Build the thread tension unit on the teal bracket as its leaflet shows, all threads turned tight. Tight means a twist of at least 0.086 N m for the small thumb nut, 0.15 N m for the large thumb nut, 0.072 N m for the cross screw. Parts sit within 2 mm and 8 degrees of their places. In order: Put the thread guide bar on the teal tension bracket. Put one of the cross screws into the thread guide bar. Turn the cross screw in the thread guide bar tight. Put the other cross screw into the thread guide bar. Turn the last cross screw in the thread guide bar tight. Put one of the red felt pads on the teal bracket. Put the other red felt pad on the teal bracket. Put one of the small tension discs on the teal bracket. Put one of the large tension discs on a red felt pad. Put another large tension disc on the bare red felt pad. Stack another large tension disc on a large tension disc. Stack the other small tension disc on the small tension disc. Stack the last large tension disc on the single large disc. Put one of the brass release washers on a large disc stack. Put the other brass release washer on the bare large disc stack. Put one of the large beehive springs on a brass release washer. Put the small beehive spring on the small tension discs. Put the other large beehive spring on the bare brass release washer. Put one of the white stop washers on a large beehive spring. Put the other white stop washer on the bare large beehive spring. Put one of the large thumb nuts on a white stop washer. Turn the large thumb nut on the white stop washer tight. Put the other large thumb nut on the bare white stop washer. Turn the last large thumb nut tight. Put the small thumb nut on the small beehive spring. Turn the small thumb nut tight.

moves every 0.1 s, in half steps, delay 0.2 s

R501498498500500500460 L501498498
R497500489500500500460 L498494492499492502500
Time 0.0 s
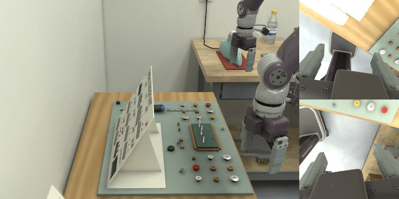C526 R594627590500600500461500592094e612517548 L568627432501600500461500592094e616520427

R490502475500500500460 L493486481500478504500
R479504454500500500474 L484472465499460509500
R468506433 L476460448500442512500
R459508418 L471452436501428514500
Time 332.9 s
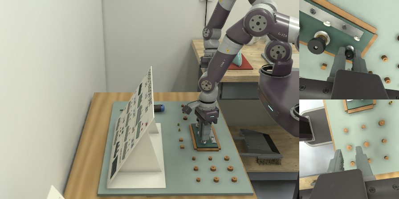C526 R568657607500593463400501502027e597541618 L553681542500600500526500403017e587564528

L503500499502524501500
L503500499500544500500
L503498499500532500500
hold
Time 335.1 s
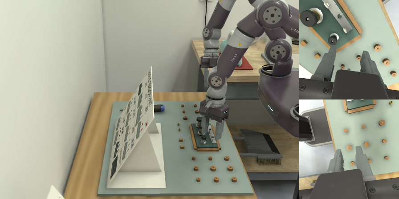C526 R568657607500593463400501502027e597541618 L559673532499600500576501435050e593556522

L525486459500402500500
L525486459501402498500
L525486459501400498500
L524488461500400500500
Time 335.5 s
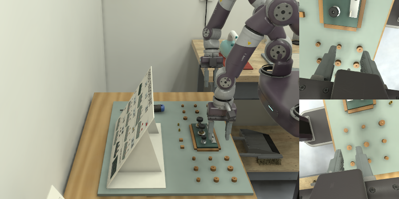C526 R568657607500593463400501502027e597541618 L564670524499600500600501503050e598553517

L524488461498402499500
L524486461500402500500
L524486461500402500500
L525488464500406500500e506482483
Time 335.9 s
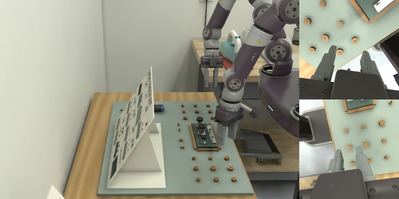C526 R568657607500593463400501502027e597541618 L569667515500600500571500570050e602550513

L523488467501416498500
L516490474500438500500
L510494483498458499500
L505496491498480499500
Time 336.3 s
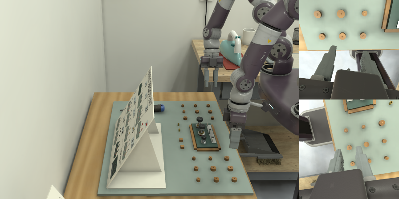C526 R568657607500593463400501502027e596540618 L573665508500600501513499599050e605546509

hold
L501500498500500500500
hold
hold
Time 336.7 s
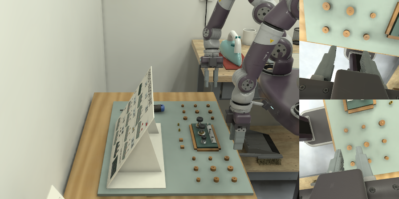C526 R569657607500593463400501502027e596541618 L574664506500600500500500600050e606546508

hold
hold
hold
hold
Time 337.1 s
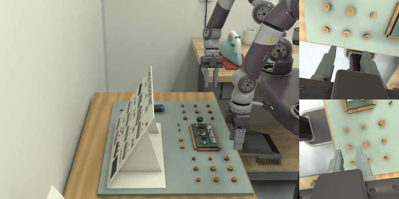C526 R568657607500593463400501502027e596541618 L574665506500600500500500600050e606546508

L503498499
hold
hold
hold
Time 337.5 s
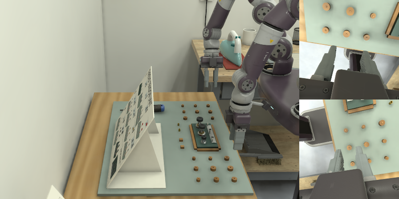C526 R568657607500593463400501502027e596541618 L574665506500600500500500600050e606546508

done
